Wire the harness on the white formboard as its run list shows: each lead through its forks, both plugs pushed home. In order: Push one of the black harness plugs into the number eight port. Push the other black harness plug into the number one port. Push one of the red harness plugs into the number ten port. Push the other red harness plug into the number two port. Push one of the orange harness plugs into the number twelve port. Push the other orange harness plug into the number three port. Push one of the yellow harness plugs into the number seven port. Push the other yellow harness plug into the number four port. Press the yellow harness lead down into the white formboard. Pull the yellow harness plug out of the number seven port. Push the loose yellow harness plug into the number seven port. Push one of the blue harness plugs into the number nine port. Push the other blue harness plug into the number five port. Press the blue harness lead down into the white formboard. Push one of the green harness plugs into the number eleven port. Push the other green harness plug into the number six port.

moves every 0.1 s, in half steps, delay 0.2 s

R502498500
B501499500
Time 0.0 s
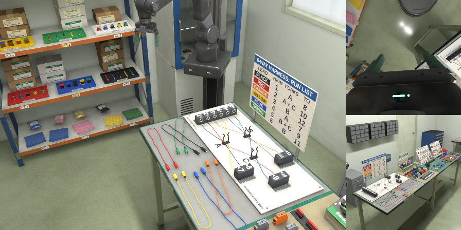C534 R458681699500600500592500462110e529586746

B504496500
B509492501
B514489501
B518485502
B522481502
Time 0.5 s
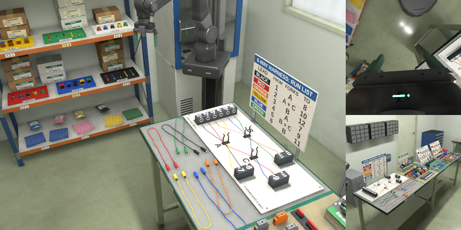C534 R454681697500600500592500462110e525586744

B526477502
B531474503
B534471503
B538469503
B541466504
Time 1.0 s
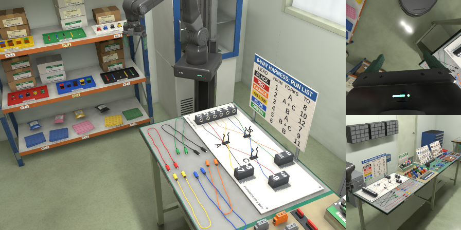C534 R437681687500600500593500463110e508586735

R500500500 B544463504
B546460504
B549458504
B552457505
B554455505
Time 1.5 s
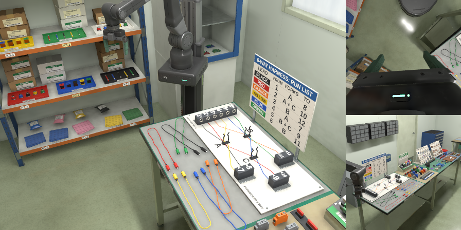C534 R411681671500600500593500464110e481586719

B555454505
B555453505
B556452505
B557452505
B557452505
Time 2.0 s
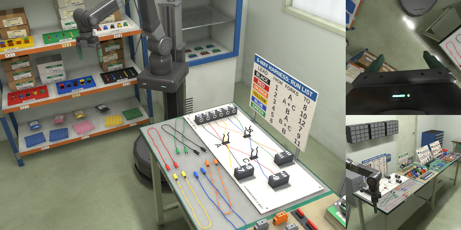C534 R378681650500600500594500466110e447586700

B557452505
B556452505
B555453505
B554455505
B552457505
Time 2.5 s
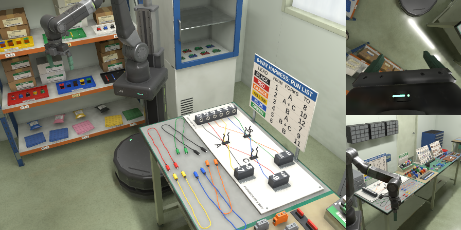C534 R345681628500600500595500468110e414586679

B550458504
B547460504
B544462504
B541465504
B539468503
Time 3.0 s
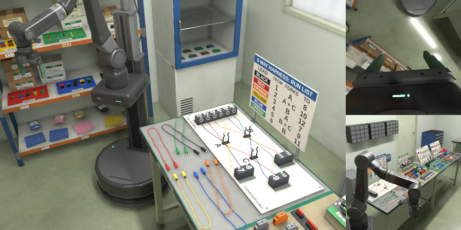C534 R317681609500600500595500469110e385586661

B535471503
B531473503
B527476503
B523480502
B519484501
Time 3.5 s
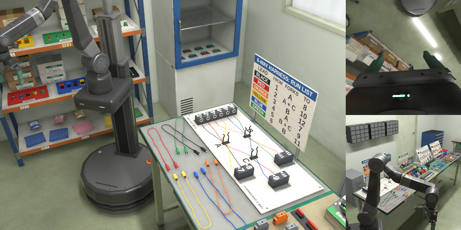C534 R298681595500600500596500470110e365586648

B515488501
B510492501
B505496501
B502498502
B504498505
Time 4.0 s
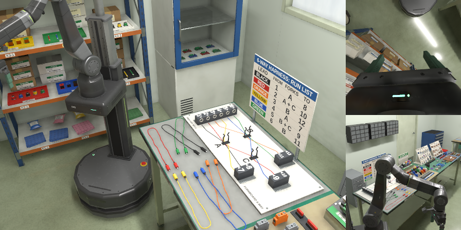C534 R291681590500600500596500471110e357586643

B510497511
B516496518
B521494525
B526493532
B531492538
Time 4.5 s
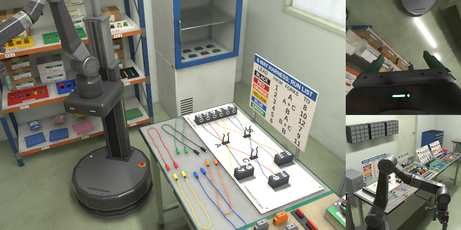C534 R292681580500600500597500476110e356586637

B536491543
B541489549
B546488554
B550487559
B554487564
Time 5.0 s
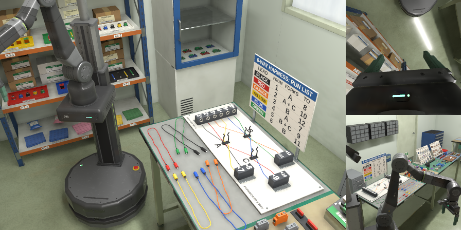C534 R299681549500600500600500493110e353586615

B558487569
B561486572
B563485576
B566485579
B568485581
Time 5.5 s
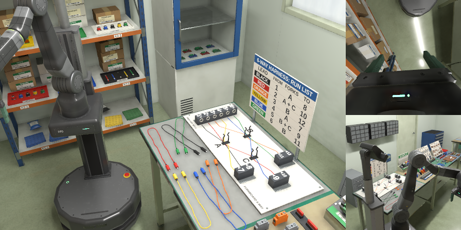C534 R321681503500600500598500519110e356586581

B570484583
B571484584
B572484585
B572484586
B572484586
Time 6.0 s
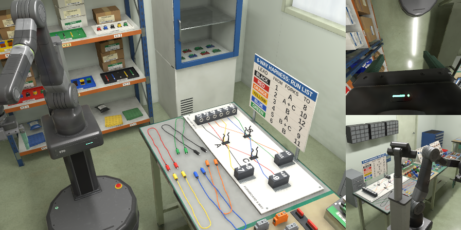C534 R362681459500600500588500548110e371586544

B572484585
B571484584
B569484582
B567485580
B565485578
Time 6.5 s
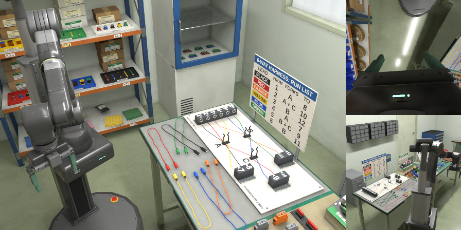C534 R415681429500600500568500573110e397586512

B563485575
B560486571
B556487566
B552487562
B548488558
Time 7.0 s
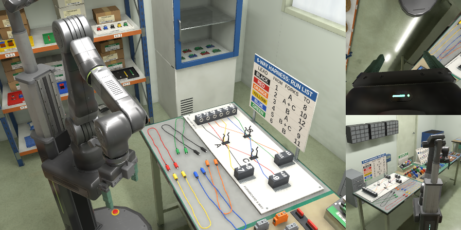C534 R467681417500600500546500589110e426586493

B544489553
B539490547
B534491541
B529492535
B524493529
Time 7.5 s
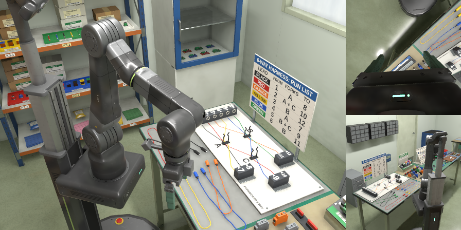C534 R504681418500600500528500596110e449586484

B519495523
B514496516
B508497509
hold
hold
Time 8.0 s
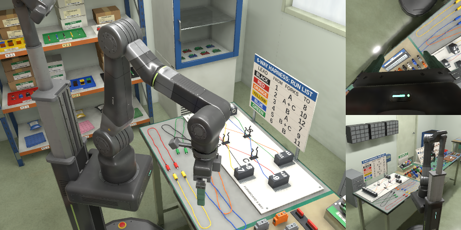C534 R518681420500600500521500598110e459586482

hold
hold
R506508517500504500496
R512518538500510500485
R522532567500520500500
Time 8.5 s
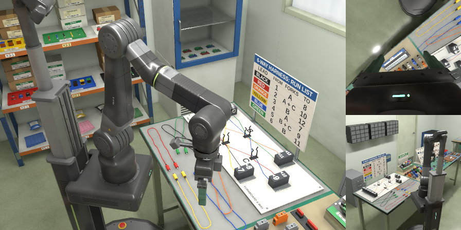C534 R519682421500600500522500598110e459586482

R533544591500528500481
R539552606500530500500
R541556612500532500488
R541556614500534500500
R543556612500534498488
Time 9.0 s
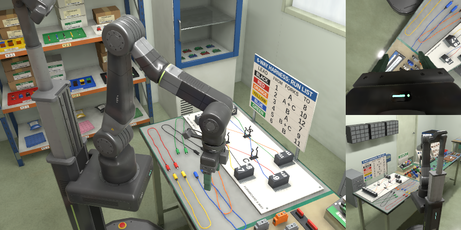C534 R528694445499600500545500589070e462586488

R543556612500532498500
R541558612502532498488
R541558612502532498500
R541556610500534498490
R541554608500532500500
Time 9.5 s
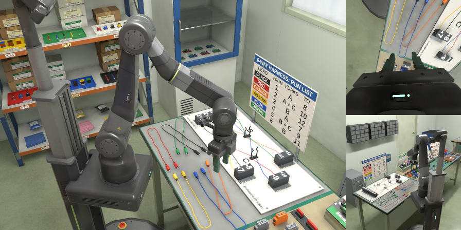C534 R539709475500600500570500572046e473589496

R538550599502530500495
R529538576502522498500
R516524548502514498500
R508510521
R501502506
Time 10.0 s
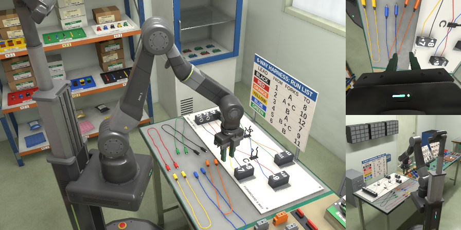C534 R548721498500600500584501554031e485594505

hold
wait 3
R498498498
hold
hold
hold
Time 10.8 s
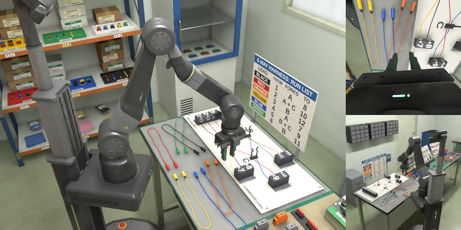C534 R548721498500600500585500553031e486594505

R492502515
R485508537500498500500
R475518570498492500500
R467524593500490500500
R461528608500488500500
R460530612500488500500
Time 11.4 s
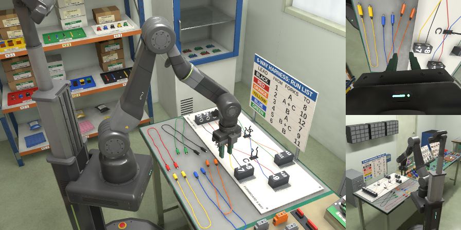C534 R545724509500600499583501556031e485595512

R460530616500488498500
R460532614502488498500
R463538606502488500500
R466546595502490500500
R475556573
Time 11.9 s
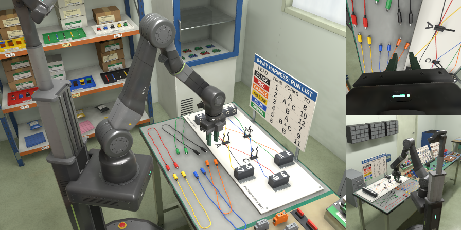C534 R534733539501600499576500565031e484598529

R481564554502498500500
R488554535
R492536519
R495516505
R498504500
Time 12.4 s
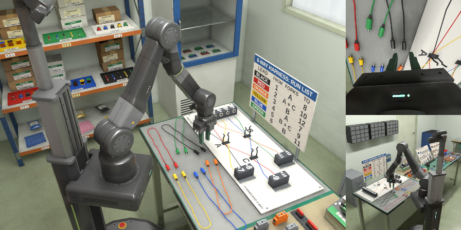C534 R529747556500600499574500568031e489607543

hold
hold
R496512502500506500497
R494526503500512500500
R492540503500512500500
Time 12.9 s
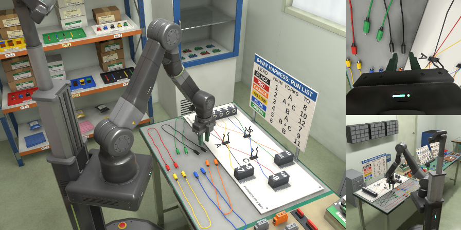C534 R529750556500600500575500566031e489608544

R494546503500510500500
R496540502500506500500
R498528500
R498514498
hold
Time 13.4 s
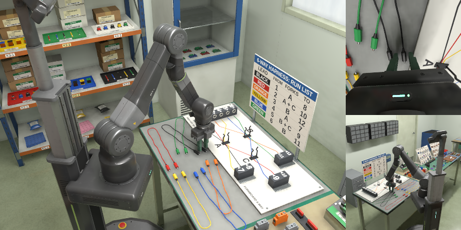C534 R527760557500600499580500560028e495615550

hold
R498498500500500500471
hold
hold
hold
hold
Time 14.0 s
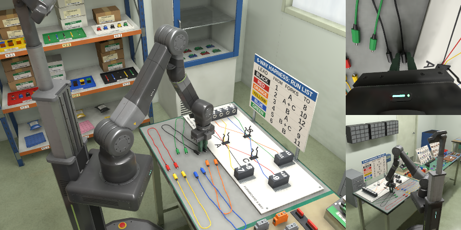C534 R527761557500600499580500560013e495615550

hold
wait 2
R498478498
R496452498
R490418501502502500500
R481390506
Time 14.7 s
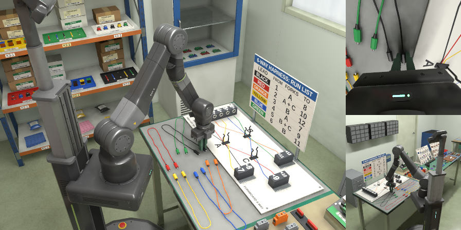C534 R527756557500600499580500561013e492612548

R469374510500504498500
R458370515500506498500
R449368518500508498500
R447368518500508500500
R447370518500506500500
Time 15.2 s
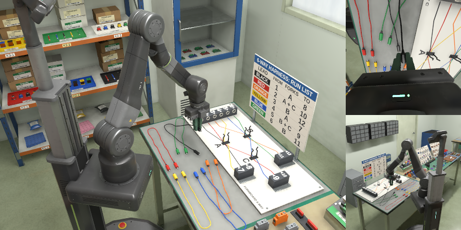C534 R519723561502600500582498557013e468592531

R449370520500506500500
R453370518502508498500
R458368515502508496500
R466364512503508494500
R475362509503508492500
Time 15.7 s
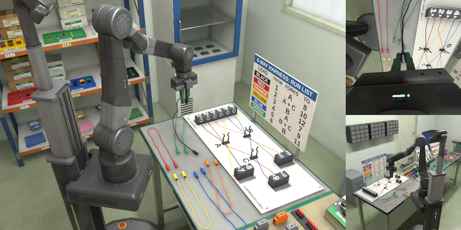C534 R506688565504600502586496551013e445583509

R481360508505506491500
R483360506505506489500
R485360506505508489500
R485358506507508489500
R485358508507506489500
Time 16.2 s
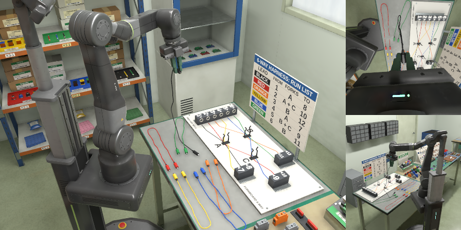C534 R500651568514599505588485545013e434582493

R485360508505506489500
R485366508505508489500
R487376506505506489500
R492406503505504493500
R496440503504504497500
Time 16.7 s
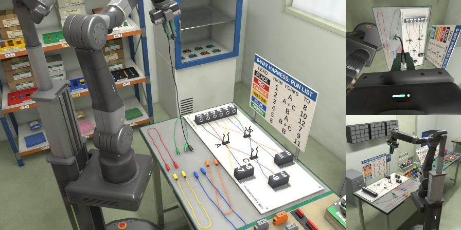C534 R495614569525596510588473539013e433583489

R500470504502502498500
hold
hold
hold
hold
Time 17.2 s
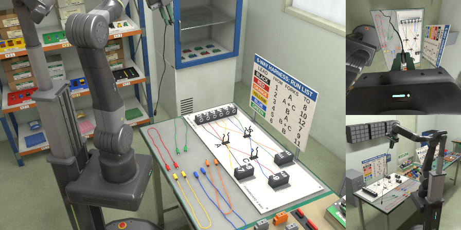C534 R494606570527596511588471537013e434583490

hold
R502500498
hold
R502500498
hold
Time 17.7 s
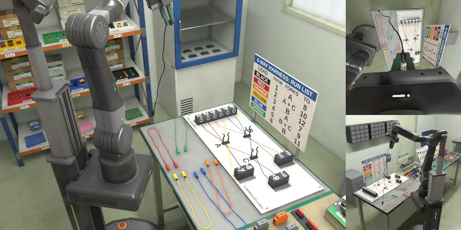C534 R495606570527596511588471537013e434583490

hold
hold
hold
hold
hold
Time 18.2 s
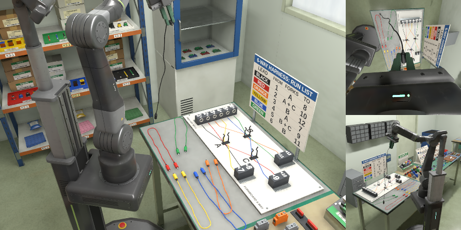C534 R495606570527596511588471537013e434583490

hold
hold
hold
hold
hold
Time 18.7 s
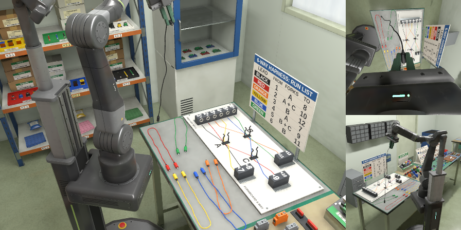C534 R495606570527596511588471537013e434583490

hold
hold
hold
hold
hold
